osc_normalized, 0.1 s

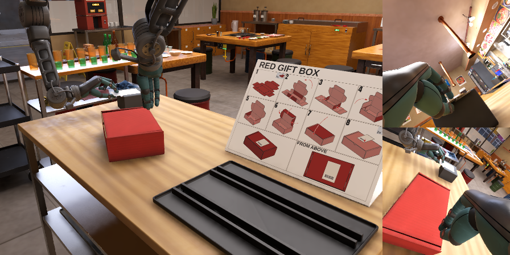R 73 -277 981, 0 -1 -100, 56 83 0, 0, tips 14 39 124, 21 48 125, 4 49 125, -12 51 121. L 204 162 901, 85 -22 -49, -47 13 -87, 6, tips 15 -36 125, 24 -58 126, 6 -56 126, -10 -40 66. Base. Camera -430 -1031 1262, 62 69 -37, 74 -67 -1

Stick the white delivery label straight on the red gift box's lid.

[0.000, 0.000, 0.000, 0.000, 0.000, 0.000, 1.00, 0.000, 0.000, 0.000, 0.000, 0.000, 0.000, 0.000, 0.000, 0.000, 0.000, 0.000, 0.000, 0.000, 0.000, 0.000, 0.000, 0.000, 0.000, 1.00, 0.000, -0.009, 0.000, 0.000, 0.008, 0.000, 0.000, 0.000, 0.000, 0.000, 0.000, 0.000, 0.000, 0.000, 0.000]
